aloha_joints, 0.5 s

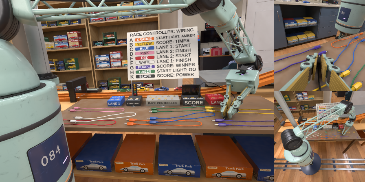R joints -37 80 54 -15 107 -12, 670 370 28, -53 -70 -48, -80 61 0, 11. Torso joints 200. Base. Camera 414 -307 303, -17 95 -25, 98 16 -7
[-0.638, 1.390, 0.940, -0.260, 1.859, -0.210, 0.06, 0.200, 0.000, 0.000, 0.000]

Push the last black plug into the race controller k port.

[-0.620, 1.174, 1.223, -0.192, 1.551, -0.026, 0.00, 0.200, 0.000, 0.000, 0.000]
